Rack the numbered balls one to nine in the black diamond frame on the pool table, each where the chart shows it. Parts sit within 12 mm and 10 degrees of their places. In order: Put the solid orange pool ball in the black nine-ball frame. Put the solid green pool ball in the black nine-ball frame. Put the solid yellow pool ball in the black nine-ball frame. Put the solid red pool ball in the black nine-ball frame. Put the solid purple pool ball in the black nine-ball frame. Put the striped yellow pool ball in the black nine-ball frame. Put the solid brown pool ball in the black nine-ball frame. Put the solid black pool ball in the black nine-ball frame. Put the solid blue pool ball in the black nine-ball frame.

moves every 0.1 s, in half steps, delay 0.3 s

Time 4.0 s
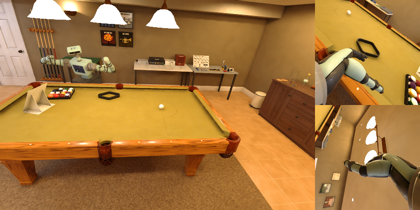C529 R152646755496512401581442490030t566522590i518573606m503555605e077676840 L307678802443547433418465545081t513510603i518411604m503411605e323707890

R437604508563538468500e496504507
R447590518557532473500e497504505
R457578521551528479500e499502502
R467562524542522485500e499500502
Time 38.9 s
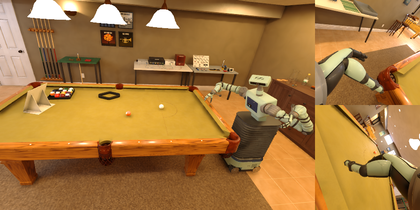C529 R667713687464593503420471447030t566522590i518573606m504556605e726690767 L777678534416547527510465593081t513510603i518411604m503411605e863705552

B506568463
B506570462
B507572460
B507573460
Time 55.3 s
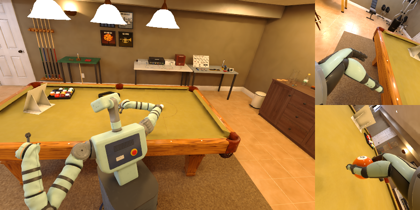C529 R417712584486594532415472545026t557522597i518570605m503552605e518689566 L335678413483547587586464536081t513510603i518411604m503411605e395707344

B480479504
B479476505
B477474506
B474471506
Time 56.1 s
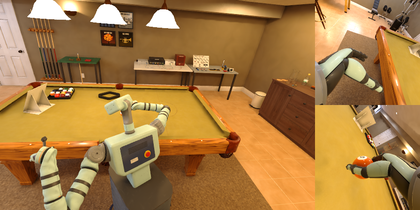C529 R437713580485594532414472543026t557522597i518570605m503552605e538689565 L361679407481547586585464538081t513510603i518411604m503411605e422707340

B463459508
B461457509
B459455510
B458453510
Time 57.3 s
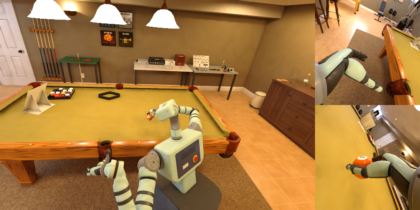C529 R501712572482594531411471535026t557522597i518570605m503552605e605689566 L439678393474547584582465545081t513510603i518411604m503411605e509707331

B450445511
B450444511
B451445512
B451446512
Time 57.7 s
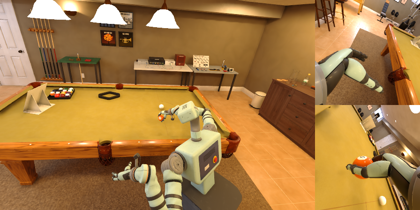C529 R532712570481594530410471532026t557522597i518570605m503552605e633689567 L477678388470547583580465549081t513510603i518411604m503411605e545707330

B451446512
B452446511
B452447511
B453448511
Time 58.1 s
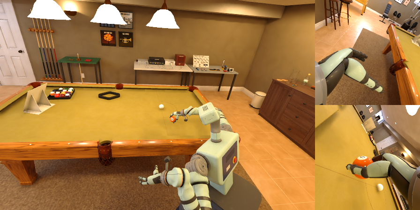C529 R560712569480594529408471528026t557522597i518570605m503552605e661689570 L512678386467547582578465551081t513510603i518411604m503411605e581707330

B455449511
B456450510
B457452510
B458454510
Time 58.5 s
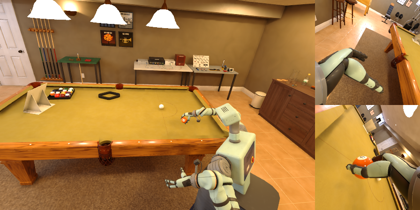C529 R587712569479594528408471525026t557522597i518570605m503552605e688689574 L545678384464547581576465554081t513510603i518411604m503411605e617707331

B459455510
B461457509
B463459508
B465462508
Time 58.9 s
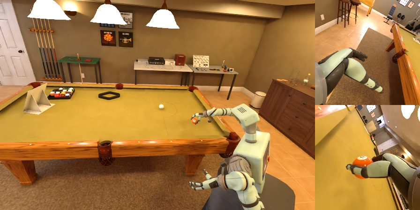C529 R611712570478594528407471522026t557522597i518570605m503552605e712689578 L575678384462547580575465556081t513510603i518411604m503411605e649707333

B468464508
B470466507
B472469507
B474471506
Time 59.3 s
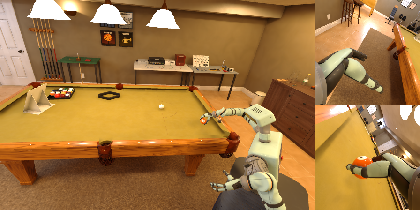C529 R632712572477594527406471520026t557522597i518570605m503552605e733689582 L602678385460547579573465558081t513510603i518411604m503411605e676707335

B476474505
B479477505
B481480505
B484482504
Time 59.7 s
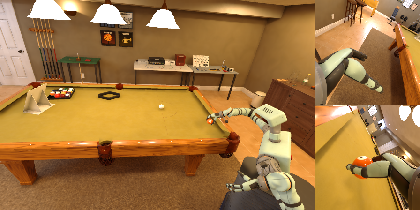C529 R648712573477594527406471518026t557522597i518570605m503552605e748689586 L621678386458547578572465560081t513510603i518411604m503411605e697707338

B487485503
B489489502
B492492502
B495494501
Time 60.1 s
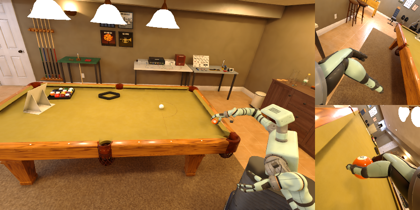C529 R659712574476594526406471516026t557522597i518570605m503552605e759689589 L635678387457547577571465561081t513510603i518411604m503411605e711707340

hold
B499497502
B500493507
B499487512
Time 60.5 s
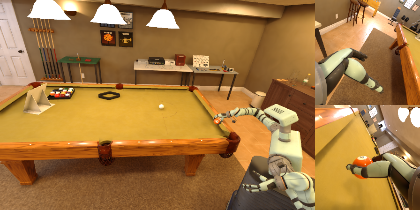C529 R664712575476593526406471516026t557522597i518570605m503552605e763689590 L640678387457547577571465561081t513510603i518411604m503411605e717707341

B498481517
B498475522
B498469527
B498464531
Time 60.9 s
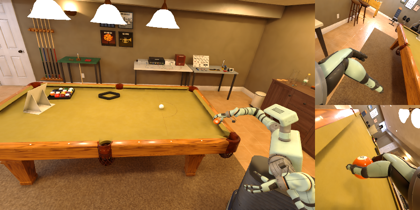C529 R662712575476594526405472514026t557522597i518570605m503552605e763689592 L643679387455547576569464563081t513510603i518411604m503411605e721707342

B498459536
B497453541
B497449545
B497445548
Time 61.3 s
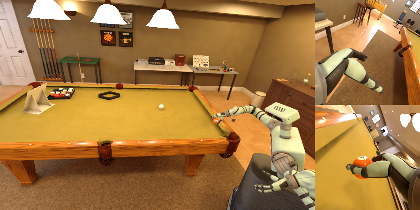C529 R661712577474594524404471506026t557522597i518570605m503552605e759689603 L657678388449547572564465568081t513510603i518411604m503411605e738707350

B497441551
B497438554
B497435556
B497432559
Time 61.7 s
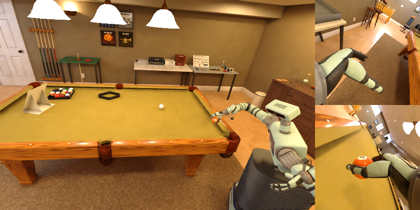C529 R658712581471593520404471493026t557522597i518570605m503552605e752689619 L680678393440547565554465576081t513510603i518411604m503411605e765707366

B497430561
B497430561
B497429562
B497428563
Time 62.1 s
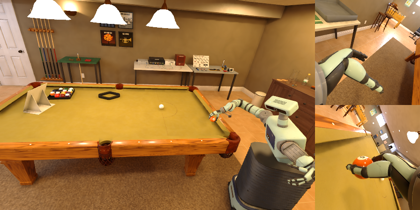C529 R653712585468594514407471477026t557522597i518570605m503552605e739689639 L707678403429547553540465584081t513510603i518411604m503411605e796707392

B497428562
B498429562
B498430561
B497432559
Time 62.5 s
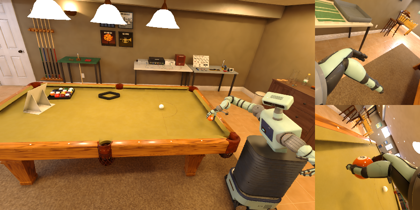C529 R647712588466594508413471459026t557522597i518570605m503552605e721689657 L735678420421547539523465591081t513510603i518411604m503411605e824707426

B497435557
B497437555
B497440552
B497444549
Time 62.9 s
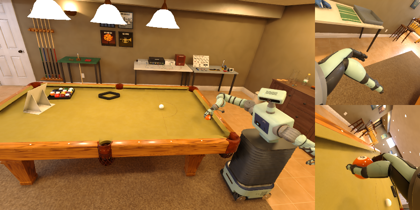C529 R642712590465594502421471445026t557522597i518570605m503552605e700689672 L756678439415547525508465593081t513510603i518411604m503411605e845707464

B497448545
B497452541
B498457537
B498462533
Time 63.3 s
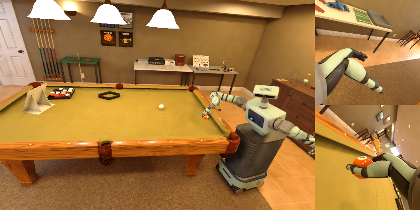C529 R635712591465594495433471432026t557522597i518570605m503552605e680689681 L775678464412547509490465593081t513510603i518411604m503411605e857707500

B498467528
B499473524
B499479519
R504500498 B499485513
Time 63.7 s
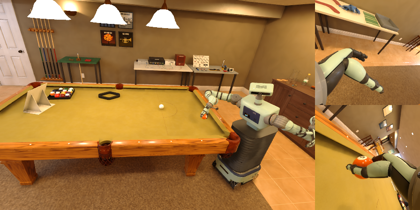C529 R631712591466594491441471424026t557522597i518570605m503552605e665689686 L785678482412547498480465591081t513510603i518411604m503411605e862707526

B499491508
hold
hold
hold
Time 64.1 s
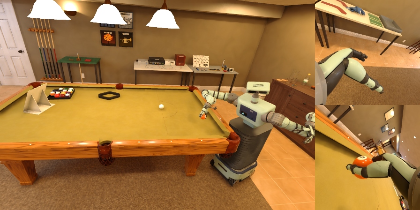C529 R629713591466594489445471421026t557522597i518570605m503552605e657689688 L789678490412547493474465590081t513510603i518411604m503411605e863707540

hold
hold
hold
B499499500
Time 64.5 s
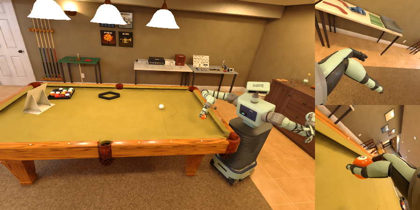C529 R629712591466594489446471421026t557522597i518570605m503552605e657689688 L790678491412547493474465590081t513510603i518411604m503411605e864707542

B498496501
B495493502
B493490503
B490486504
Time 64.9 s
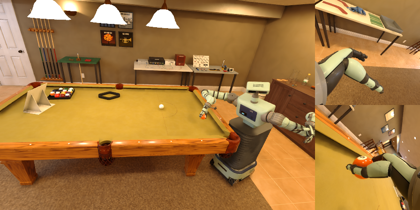C529 R629712591466594489446471421026t557522597i518570605m503552605e657689688 L790678491412547493474465590081t513510603i518411604m503411605e864707542

B488482506
B486479507
B484476507
B481473508
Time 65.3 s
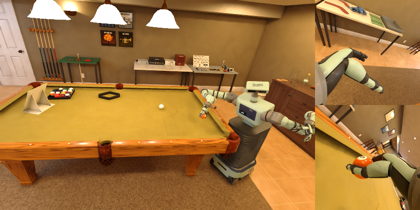C529 R630712594466594489447472420026t557522597i518570605m503552605e657689692 L791678496412547492473464589081t513510603i518411604m503411605e865707548

B479470509
B478467510
B476463511
B473460512
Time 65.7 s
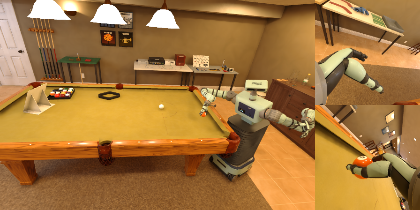C529 R632712603466593488449471419026t557522597i518570605m503552605e656689702 L796678509412547490471464589081t513510603i518411604m503411605e868707562

B471458513
B469456513
B467454514
B466452515
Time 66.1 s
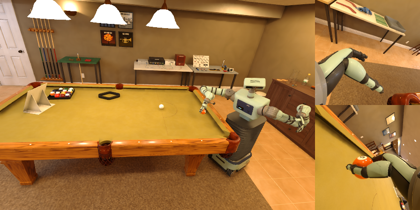C529 R634712617467593487452472417026t557522597i518570605m503552605e655689718 L801679529413547487468464588081t513510603i518411604m503411605e871705584

B465450515
B464448516
B463446517
B462443517
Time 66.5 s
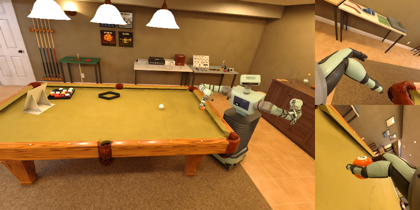C529 R636712636467593486455471415026t557522597i518570605m503552605e653689737 L807678555413547483464464586081t513510603i518411604m503411605e875705613

B461442517
B460442518
B459441518
B459440518
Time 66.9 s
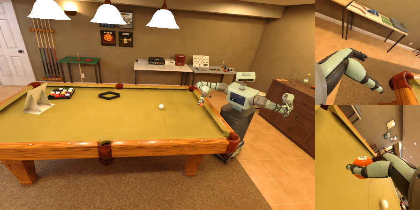C529 R637712658468593484460471413026t557522597i518570605m503552605e649690760 L812678586414547479460465584081t513510603i518411604m503411605e877705646

B459439518
B458439518
B458439519
B458438519
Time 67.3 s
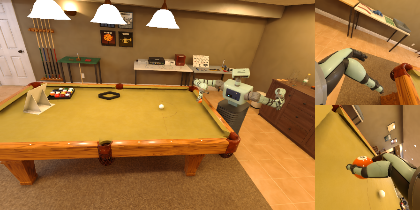C529 R638712682469593482465471411026t557522597i518570605m503552605e644689784 L817678620415547474455465582081t513510603i518411604m503411605e878705684

B459440518
B459440518
B459440518
B460441518
